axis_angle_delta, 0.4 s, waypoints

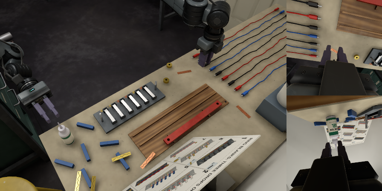R 265 -273 94, 93 25 -27, -26 96 0, 22. L 308 341 105, 1 0 -100, 15 -99 0, 22. Base. Camera 747 -177 710, -53 28 -80, 47 88 0

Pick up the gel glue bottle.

right position: 3.9 1.1 -3.4; rotation: 0.71 0.41 -0.56 0.1; gripper: 5.6
left position: 0.0 0.0 0.0
base: 0.0 0.0 0.0
